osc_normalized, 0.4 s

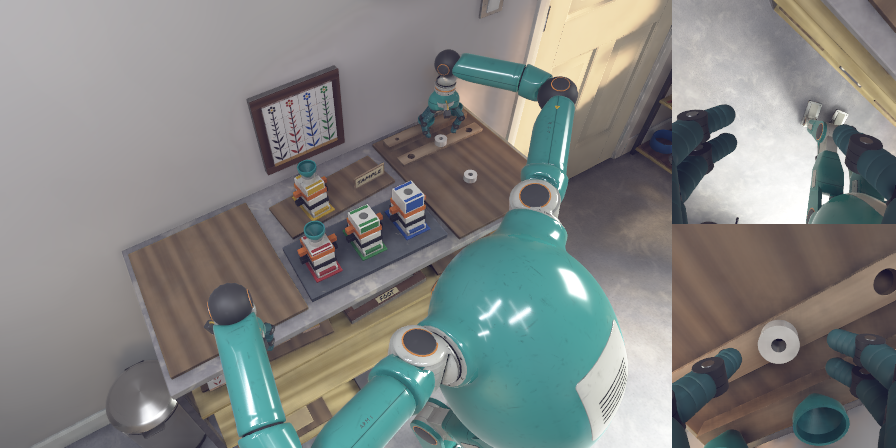R 489 -494 80, 0 1 -100, 73 68 0, 61, tips 0 -40 145, 12 39 146, -12 39 146. L 338 416 181, 0 0 -100, 28 -96 0, 70, tips 0 45 145, 12 -43 147, -12 -43 147. Base. Camera -110 589 1117, 46 -45 -77, -76 -64 -8

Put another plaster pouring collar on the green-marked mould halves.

[0.002, -0.044, -0.081, 0.000, 0.000, 0.000, 0.02, 0.000, 0.000, 0.000, 0.000, 0.000, 0.000, 0.000, 0.000, 0.000, 0.000, 0.000, 0.000, 0.000, 0.000, 0.000, -0.12, 0.000, 0.000, 0.000, 0.000, 0.000, 0.000, 0.000, 0.000, 0.000, 0.000, 0.000, 0.000]
